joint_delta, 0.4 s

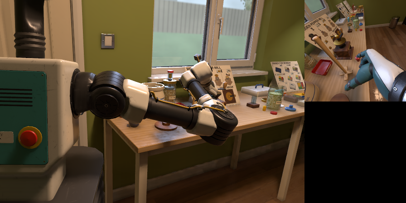R joints 24 71 101 39 -69 106, 565 -578 186, 66 23 -72, 24 -97 -9, 72, tips 15 -12 123, 15 106 124, 6 43 74, -10 40 66, -21 39 60. Torso joints 210. Base. Camera -515 -254 461, 96 -7 -28, -6 -100 4

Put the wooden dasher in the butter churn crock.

R596413482424429447484t500512501i500488501m500500500r500500500l500500500 B500500500
